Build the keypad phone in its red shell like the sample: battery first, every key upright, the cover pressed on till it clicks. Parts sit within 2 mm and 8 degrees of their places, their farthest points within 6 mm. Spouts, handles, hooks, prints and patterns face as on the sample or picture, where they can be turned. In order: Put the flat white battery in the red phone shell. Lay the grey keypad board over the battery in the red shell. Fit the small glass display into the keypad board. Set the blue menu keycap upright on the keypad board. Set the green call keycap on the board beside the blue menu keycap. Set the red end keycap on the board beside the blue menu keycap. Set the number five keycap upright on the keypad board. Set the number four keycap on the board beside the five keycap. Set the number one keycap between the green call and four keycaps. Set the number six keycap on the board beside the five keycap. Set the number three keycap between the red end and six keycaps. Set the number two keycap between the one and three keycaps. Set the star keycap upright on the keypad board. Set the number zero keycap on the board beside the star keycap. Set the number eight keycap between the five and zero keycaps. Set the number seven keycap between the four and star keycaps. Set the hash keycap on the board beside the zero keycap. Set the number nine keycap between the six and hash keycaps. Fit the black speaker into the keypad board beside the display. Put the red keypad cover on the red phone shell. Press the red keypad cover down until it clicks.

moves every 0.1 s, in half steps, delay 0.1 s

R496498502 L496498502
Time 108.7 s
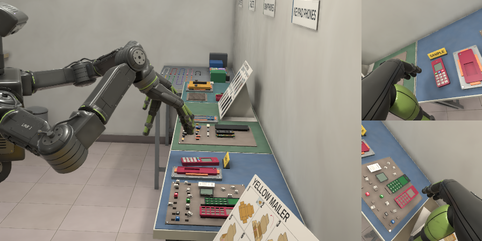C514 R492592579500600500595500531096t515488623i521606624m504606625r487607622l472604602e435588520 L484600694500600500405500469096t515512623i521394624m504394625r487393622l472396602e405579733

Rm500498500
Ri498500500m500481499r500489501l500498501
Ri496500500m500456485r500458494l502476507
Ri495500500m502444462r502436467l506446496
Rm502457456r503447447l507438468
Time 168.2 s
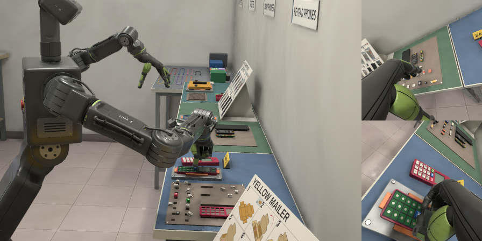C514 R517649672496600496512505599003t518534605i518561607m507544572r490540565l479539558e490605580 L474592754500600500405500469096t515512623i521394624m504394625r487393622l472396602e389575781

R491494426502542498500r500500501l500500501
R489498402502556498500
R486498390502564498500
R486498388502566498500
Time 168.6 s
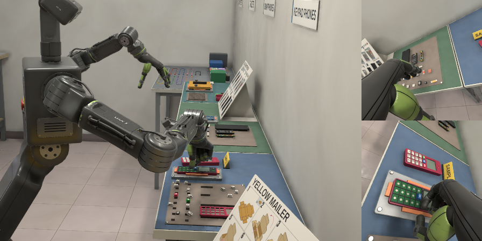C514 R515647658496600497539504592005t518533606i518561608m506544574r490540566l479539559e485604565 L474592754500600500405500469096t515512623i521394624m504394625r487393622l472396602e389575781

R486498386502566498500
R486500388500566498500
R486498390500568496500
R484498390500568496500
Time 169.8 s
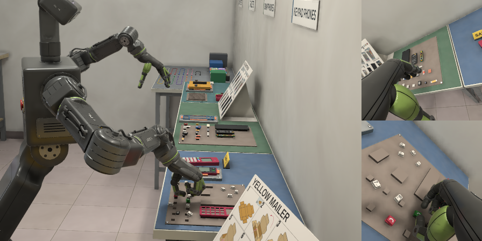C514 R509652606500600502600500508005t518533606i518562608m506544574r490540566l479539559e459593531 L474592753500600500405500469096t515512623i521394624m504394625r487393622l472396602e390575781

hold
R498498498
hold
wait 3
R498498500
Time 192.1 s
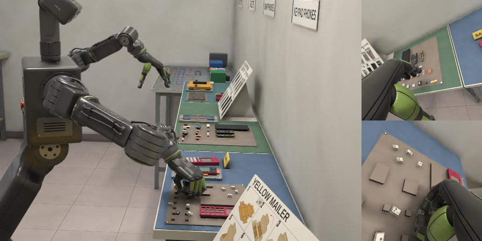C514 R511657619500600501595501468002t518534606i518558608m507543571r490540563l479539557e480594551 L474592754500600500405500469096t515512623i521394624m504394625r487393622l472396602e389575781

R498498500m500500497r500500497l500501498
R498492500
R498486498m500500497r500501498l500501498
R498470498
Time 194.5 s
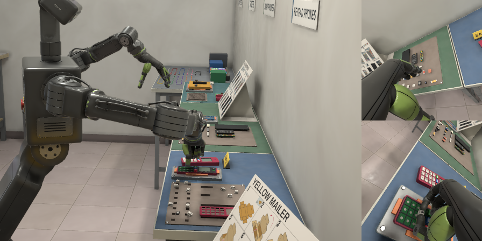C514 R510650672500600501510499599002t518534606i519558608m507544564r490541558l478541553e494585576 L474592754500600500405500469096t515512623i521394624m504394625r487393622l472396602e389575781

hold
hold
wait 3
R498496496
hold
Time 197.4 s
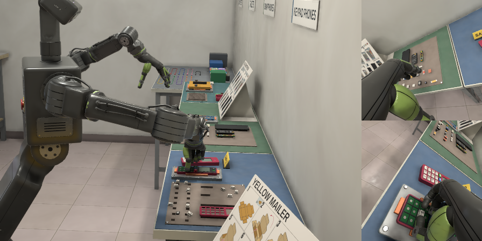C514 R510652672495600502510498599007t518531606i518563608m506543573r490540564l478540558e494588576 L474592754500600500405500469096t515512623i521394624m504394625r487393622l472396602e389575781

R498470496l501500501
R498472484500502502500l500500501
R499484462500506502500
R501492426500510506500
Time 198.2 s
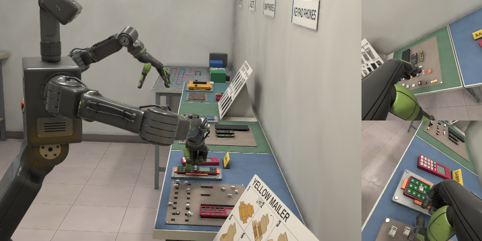C514 R510648652490599504519498598005t518532606i518562608m506543574r490540566l478539560e486584557 L474592753500600500405500469096t515512623i521394624m504394625r487393622l472396602e389575781

R500498378500514510500
R500498378502514510500
R500498376502514512500
R502500376502514512500
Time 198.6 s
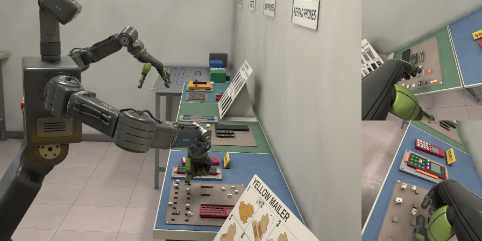C514 R510647625483598506530499595005t518532606i518562608m506543574r490540566l478539560e471583539 L474592753500600500405500469096t515512623i521394624m504394625r487393622l472396602e389575781

R502500376502514510500
R500498378502514510500
R500500384502514510500
R501508410500510508500
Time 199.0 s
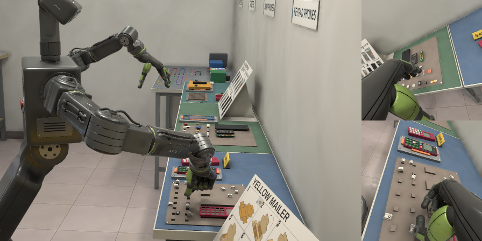C514 R511647598476597510540500592005t518532606i518562608m506543574r490540566l478539560e457580528 L474592753500600500405500469096t515512623i521394624m504394625r487393622l472396602e389575781

R499518440500506506500
R500526470
R498528490
R498516500
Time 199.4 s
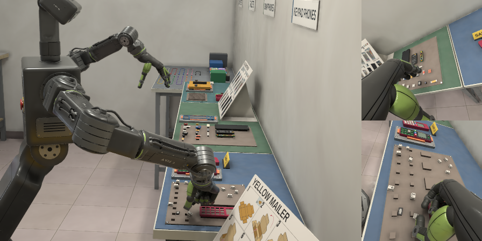C514 R511651584472595513545501589005t518532606i518562608m506543574r490540566l478539560e453579526 L474592753500600500405500469096t515512623i521394624m504394625r487393622l472396602e390575781

hold
R498498502500502500500
hold
hold
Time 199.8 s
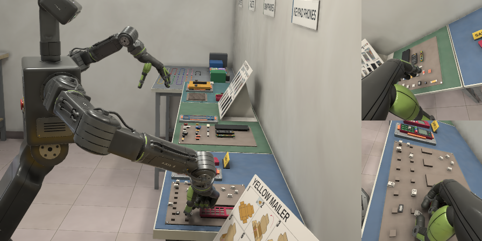C514 R511654584472595513545501589005t518532606i518562608m506543574r490540566l478539560e453580526 L474592753500600500405500469096t515512623i521394624m504394625r487393622l472396602e390575781

R498498500
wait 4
R498498502
hold
hold
hold
R496502502
R496506502
R498508502
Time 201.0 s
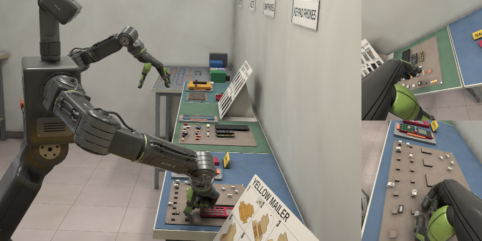C514 R511654584472595513546501589005t518532606i518562608m506543574r490540566l478539560e453580526 L474592753500600500405500469096t515512623i521394624m504394625r487393622l472396602e390575781

R498508502
hold
hold
Rt500504500i501495500
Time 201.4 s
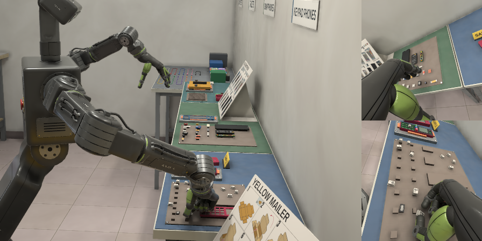C514 R511656585472595513546501589005t518532606i518562608m506543574r490540566l478539560e454580527 L474592753500600500405500469096t515512623i521394624m504394625r487393622l472396602e390575781

hold
Rt500504500
Ri500495500
Ri500495500
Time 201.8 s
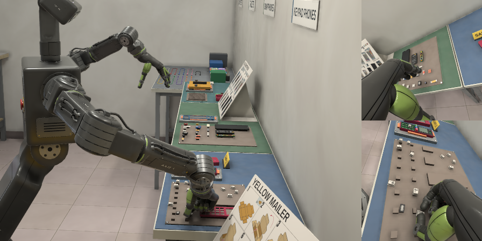C514 R511656585472595513546501589000t518536606i519558608m506543574r490540566l478539560e454580527 L474592753500600500405500469096t515512623i521394624m504394625r487393622l472396602e390575781

Rt500501500i500495500
Rt500500499i500498499l501500499
Rt500501499i500498499m500500497r500501498l501500498
Rt500502499r500500497
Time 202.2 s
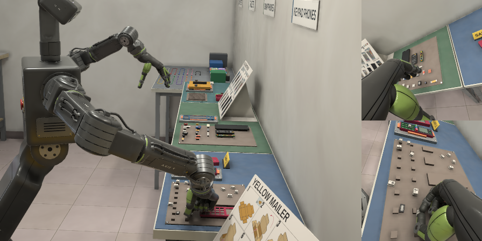C514 R511656585472595513546501589000t518537606i519553607m506543574r490540566l479539559e454580527 L474592753500600500405500469096t515512623i521394624m504394625r487393622l472396602e390575781

Rm500500497r500500497l500500497
Ri500499500m500500497r500500497
Rt500502499i500498499m500500497l500500498
Rm500500497r500501498l500501498
Rt500502499i500498499
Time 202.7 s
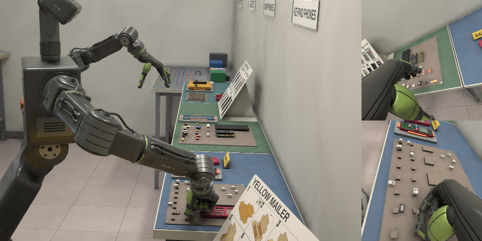C514 R511656585472595513546501589000t518539605i519552607m506543569r490540562l479540556e454580527 L474592753500600500405500469096t515512623i521394624m504394625r487393622l472396602e390575781

R498496500t501500500i500501500m500500501r500501500l501500500
R498492500t500496501i499506501m500500502r500500502l500500502
R500488500t500494501i499510501r500500504
R500486500m500500502l500500502
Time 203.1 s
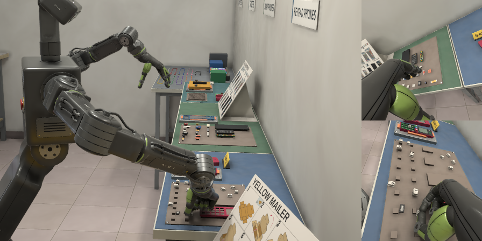C514 R511655585472595513546501589000t518537606i519554607m506543569r490541562l479540556e454580527 L474592753500600500405500469096t515512623i521394624m504394625r487393622l472396602e390575781

R498488500m500500502l500500502
Rm500500502r500500502
Rt500499500m500500503
Rl500499501
hold
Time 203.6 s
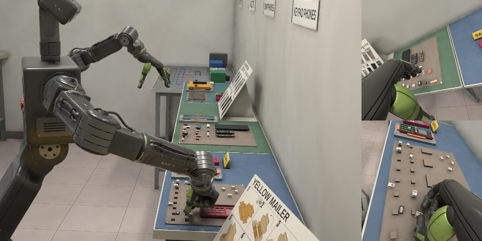C514 R511654585472595513546501589004t517533606i518561608m506543573r490540566l478540558e453580526 L474592753500600500405500469096t515512623i521394624m504394625r487393622l472396602e390575781

hold
Rl501500501
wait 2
R496498502492496482500
R496498504484494464500
R494498506483496460500
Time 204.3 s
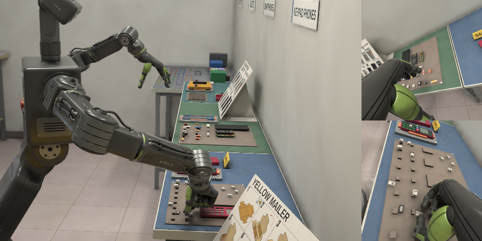C514 R511654585480598508544501590004t517533606i518561608m506543574r490540566l479539560e452579526 L475592753500600500405500469096t515512623i521394624m504394625r487393622l472396602e390575781

R494498506488496466500
R496498504494496480500
hold
R500500498500500498500
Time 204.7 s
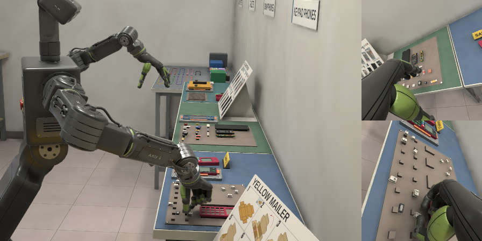C514 R511654586500600501542499591005t517533606i518561608m506543574r490540566l479539560e447577523 L474592753501600500405500469096t515512623i521394624m504394625r487393622l472396602e390575781

hold
hold
hold
R496502500
R496506500
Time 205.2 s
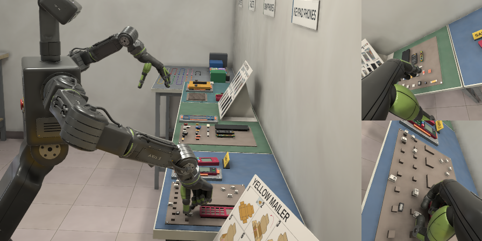C514 R511654585501600501542499591005t517533606i518561608m506543574r490540566l479539560e447577523 L474592753500600500405500469096t515512623i521394624m504394625r487393622l472396602e390575781

R498510500
R498508500
R498504500
hold
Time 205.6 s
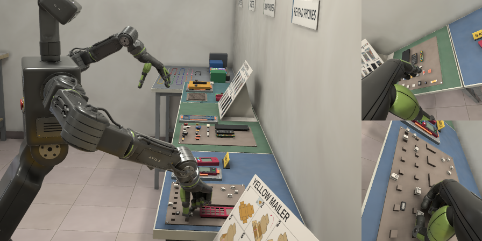C514 R511656585501600501542499591005t517533606i518561608m506543574r490540566l479539560e447577524 L474592753500600500405500469096t515512623i521394624m504394625r487393622l472396602e390575781

hold
Rt500505500i500495500
hold
Ri500495500
Ri501495500
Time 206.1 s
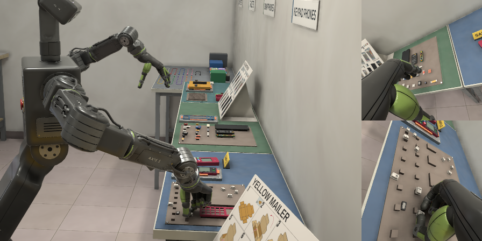C514 R511656585501600501542499591000t517536606i518558608m506543574r490540566l479539560e447577524 L474592753500600500405500469096t515512623i521394624m504394625r487393622l472396602e390575781

Rt500498500i500498499
Rt501500498i501497497m500500498r500500498l500500498
Rt501502497m500500497r500500497
Rt501505498i501497499m500500497l500500497
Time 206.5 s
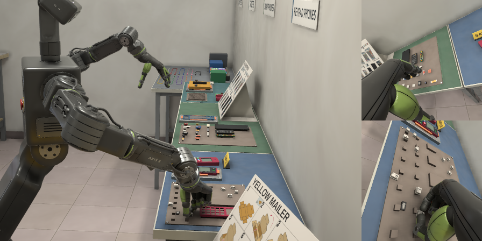C514 R511656585501600501542499591000t517535606i519556608m506543573r490540566l479539559e447577524 L474592753500600500405500469096t515512623i521394624m504394625r487393622l472396602e390575781

Ri500497500m500500497r500500497
Rt500504499m500500497r500500497l501500498
Ri500496498m500500497l501501498
Rm500500497r500500497l500501498
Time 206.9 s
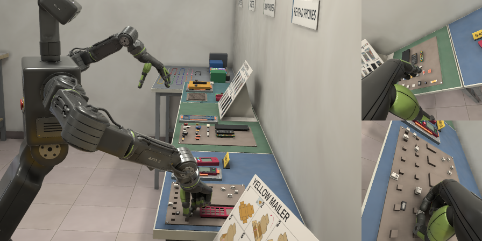C514 R511656585501600501542499591000t518536606i519556608m507543569r490540562l479540556e447577524 L474592753500600500405500469096t515512623i521394624m504394625r487393622l472396602e390575781

R498492500
R498484500m500501498r500501498l500500498
R498468500
R498456500
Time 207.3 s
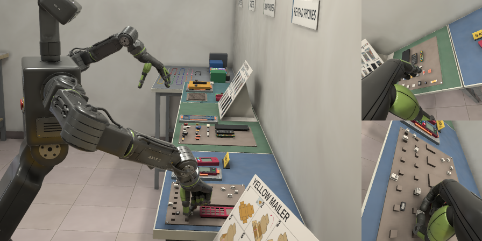C514 R511655585501600501542499591000t518535606i519556608m507543566r490541559l479541554e447577523 L475592753500600500405500469096t515512623i521394624m504394625r487393622l472396602e390575781

R498454506500496502500m500501499r499501499l500501499
R498460520500490502500
R499476550500472500500
R497490580500452500500
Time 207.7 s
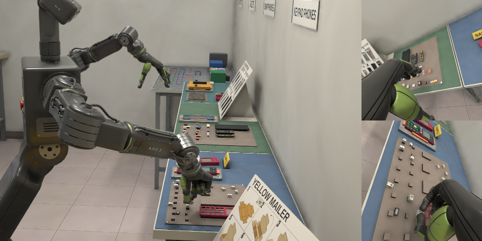C514 R511646587500600501539499592000t518535606i519556608m507545565r490542558l478541553e446576523 L474592753500600500405500469096t515512623i521394624m504394625r487393622l472396602e390575781

R497496602500440500500e589524543
R498498612500434500500e599518559
R498496614500432500500e603522575
R496498614500432500500e599526587
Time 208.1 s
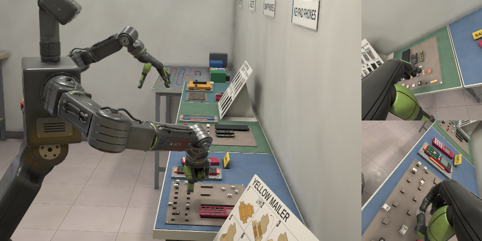C514 R511645607500600500498500600000t518535606i519556608m507545565r490542558l478541553e463580532 L475592753500600500405500469096t515512623i521394624m504394625r487393622l472396602e390575781

R494498614500432500500e595522601
R496496614500432500500e592520617
R496498614502432500500e580516625
R496498614502432500500
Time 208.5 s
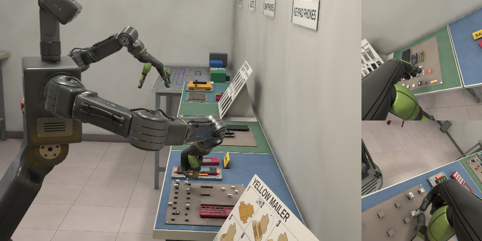C514 R510645632500600500449500586000t518535606i519556608m507545565r490542558l478541553e483585553 L474592753500600500405500469096t515512623i521394624m504394625r487393622l472396602e390575781

R496496614500432500500
R496498614500434498500
R496498614500432498500
R495498606500436500500e504496672
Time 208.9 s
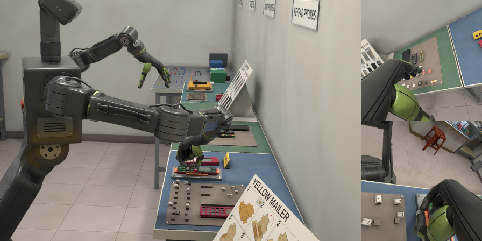C514 R510645657500600500414500550000t518535606i519556608m507545565r490542558l478541553e496588585 L474592754500600500405500469096t515512623i521394624m504394625r487393622l472396602e390575781

R495500586502448500500e492492648
R495506560502464498500
R496518528500480498500
R498526506
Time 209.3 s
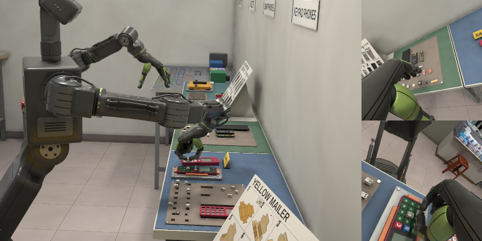C514 R509646676500600500401500514000t518535606i519556608m507545565r490542558l478541553e495588615 L474592754500600500405500469096t515512623i521394624m504394625r487393622l472396602e389575781

R500518496
hold
R498498498
hold
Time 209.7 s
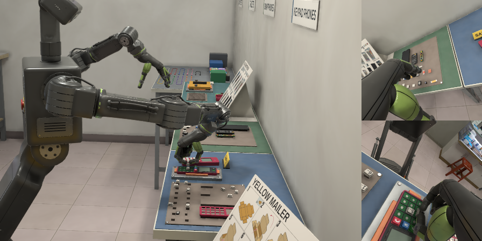C514 R510650677500600500401500510000t518535606i519556608m507545565r490542558l478541553e494590618 L474592753500600500405500469096t515512623i521394624m504394625r487393622l472396602e390575781

R498498498
hold
hold
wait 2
R498498496
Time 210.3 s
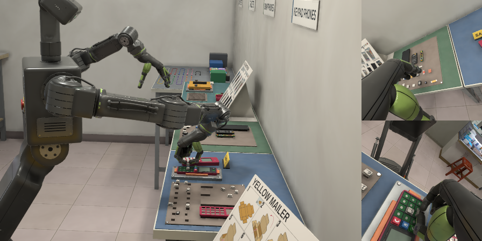C514 R509650677500600500401500511000t518535606i519556608m507545565r490542558l478541553e494590618 L474592754500600500405500469096t515512623i521394624m504394625r487393622l472396602e389575781

R498498494
hold
hold
R498498498
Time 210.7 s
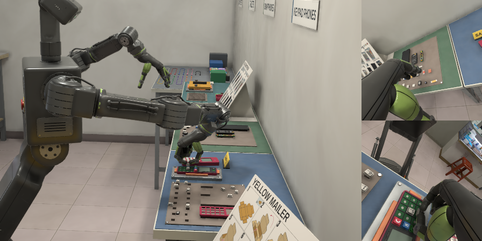C514 R510650677500600500401500511000t518535606i519556608m507545565r490542558l478541553e494590618 L474592754500600500405500469096t515512623i521394624m504394625r487393622l472396602e390575781

hold
R498502498500498500500
R498506498498498500500
R498510498496498500500
R498508498496498500500
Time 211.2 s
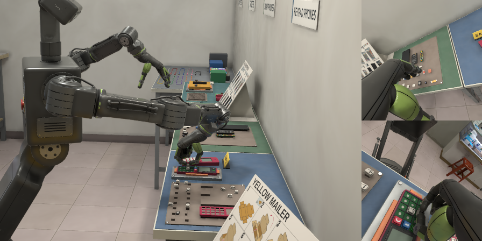C514 R510651677500600499400500510000t518535606i519556608m507545565r490542558l478541553e493590619 L474592754500600500405500469096t515512623i521394624m504394625r487393622l472396602e389575781

hold
R498500496500498500500i500497499
Rt500501500i500499500
Rt500499500i500501500
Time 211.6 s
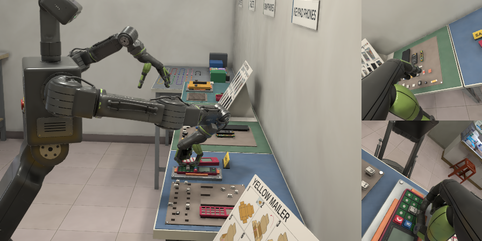C514 R509653677500600498400500508000t518536606i519556608m507545565r490542558l478541553e493591621 L474592754500600500405500469096t515512623i521394624m504394625r487393622l472396602e390575781

Rt500496500i500503499
hold
Rt500499500i499504500m500499503r500500502l500499502
Rm500499505l500499504
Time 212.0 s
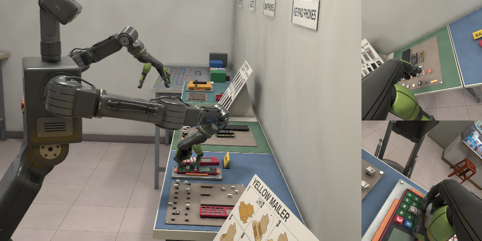C514 R509653677500600498400500508004t518532606i519558607m507545565r490542558l478541553e493591621 L474592754500600500405500469096t515512623i521394624m504394625r487393622l472396602e390575781

Rt500501500m500500506r501497504
Rm500500506r500497504l500500503
Rm500499504r500498504
Rm500499503r500500502l500500502
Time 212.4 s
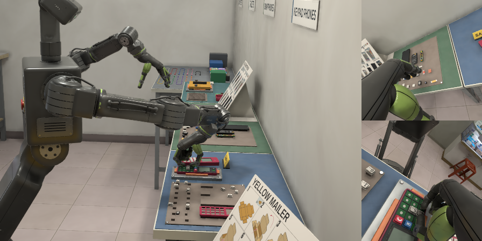C514 R509653677500600498400500508004t518533606i518561608m507544572r490539562l478540557e493591621 L474592754500600500405500469096t515512623i521394624m504394625r487393622l472396602e390575781

R498494496t500497500i500503500r500500502
R498482496r500501501
R498470496500502500500t500498500i500502500r500501502l501499502
R498474490500514500500
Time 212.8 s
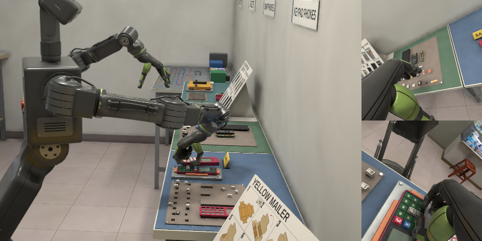C514 R509650677500600498400500508007t517531606i518563608m507543574r490539565l478540558e493590620 L474592754500600500405500469096t515512623i521394624m504394625r487393622l472396602e390575781

R498486480500530500500l501499501
R497496462502556500500e519502404
R497500448502578500500e514502366
R497500440502590500500e500502348
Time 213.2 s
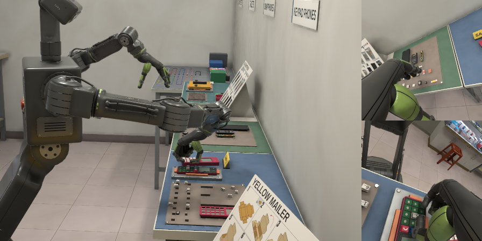C514 R509648672500600498407500538007t517531606i518563608m507543574r490540566l479539560e496589608 L474592754501600500405500469096t515512623i521394624m504394625r487393622l472396602e390575781

R495500440502594500500e486496350
R495498440502594498500
R495498440502594498500
R495498444502592498500
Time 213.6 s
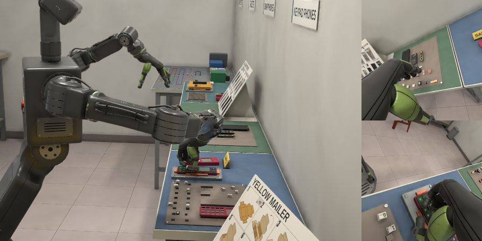C514 R509648659500600499453500588007t517531606i518563608m507543574r490540566l479539560e494588576 L474592753501600500405500469096t515512623i521394624m504394625r487393622l472396602e389575781

R495500448502588500500
R495506458502570500500e469478438
R498514470502550500500
R498524484500528500500
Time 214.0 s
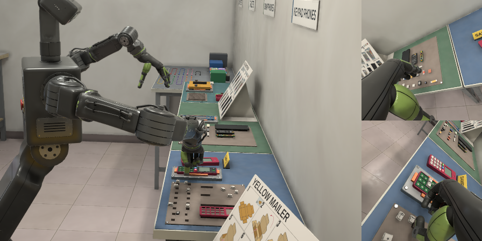C514 R508650648500600501512499599007t517531606i518563608m507543574r490540566l479539560e485583555 L474592753501600500405500469096t515512623i521394624m504394625r487393622l472396602e389575781

R498528494
R498520498
hold
hold
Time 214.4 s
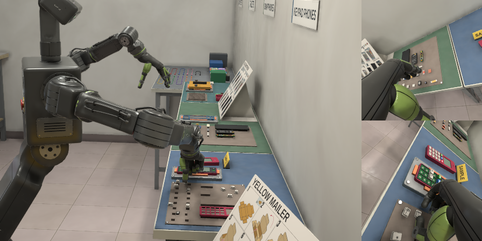C514 R508654648500600501517499599007t517531606i518563608m507543574r490540566l479539560e484585554 L474592754500600500405500469096t515512623i521394624m504394625r487393622l472396602e390575781

hold
hold
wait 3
R500498502
hold
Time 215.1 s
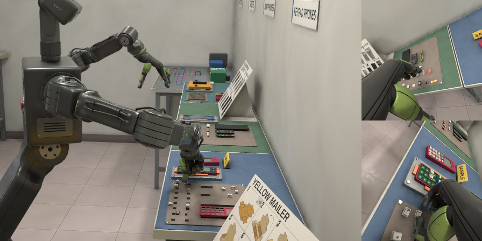C514 R508654648500600501516499599007t517531606i518563608m507543574r490540566l479539560e484585555 L474592754500600500405500469096t515512623i521394624m504394625r487393622l472396602e389575781

hold
hold
R496502498
R496506498
R498510498
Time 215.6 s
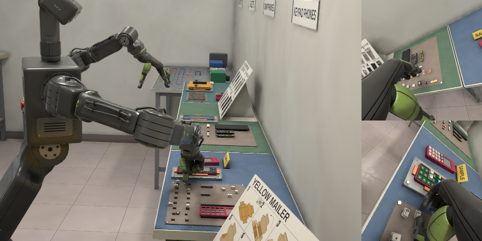C514 R508654648500600501516499599007t517531606i518563608m507543574r490540566l479539560e484585555 L474592754500600500405500469096t515512623i521394624m504394625r487393622l472396602e389575781

R498510498
hold
hold
hold
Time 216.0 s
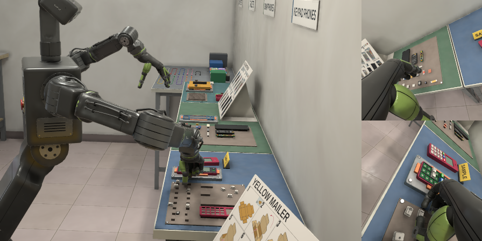C514 R508656648500600501516499599007t517531606i518563608m507543574r490540566l479539560e484586555 L474592754500600500405500469096t515512623i521394624m504394625r487393622l472396602e389575781

Rt500505500i500495500
hold
Ri501495500
Ri501495500
Rt500498499i500498499
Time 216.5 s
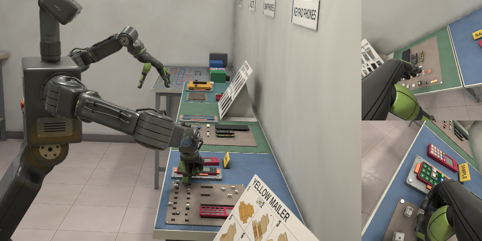C514 R508656648500600501516499599001t518535606i518559608m507543574r490540566l479539560e484586555 L474592754500600500405500469096t515512623i521394624m504394625r487393622l472396602e389575781

Rt500501498i500496497m500500498r500500498l500500498
Rm500500497r500500497
Rt501504498i501497498m500500497l501500497
Rm500500497r500500497
